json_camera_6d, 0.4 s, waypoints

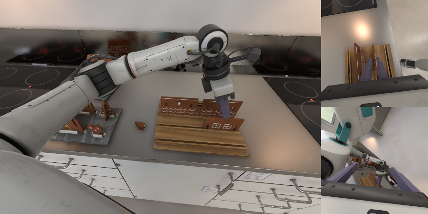R 285 54 3, -68 -46 57, 67 -71 22, 128. L 228 19 468, 43 67 60, -9 70 -71, 17. Base. Head 25 44. Camera 454, 0 -71 -70
{"right": {"position": [0.285, 0.054, 0.003], "rotation": [-0.303, -0.530, -0.792, 0.665, -0.712, 0.223], "gripper": 0.128}, "left": {"position": [0.228, 0.019, 0.468], "rotation": [0.900, -0.251, -0.357, -0.089, 0.696, -0.712], "gripper": 0.017}, "base": [0.000, 0.000, 0.000], "head": [0.443, 0.777]}

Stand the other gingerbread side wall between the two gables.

{"right": {"position": [0.285, 0.054, 0.002], "rotation": [-0.303, -0.530, -0.792, 0.665, -0.713, 0.223], "gripper": 0.128}, "left": {"position": [0.252, 0.051, 0.499], "rotation": [0.896, -0.256, -0.362, -0.090, 0.695, -0.714], "gripper": 0.017}, "base": [0.000, 0.000, 0.000], "head": [0.442, 0.775]}
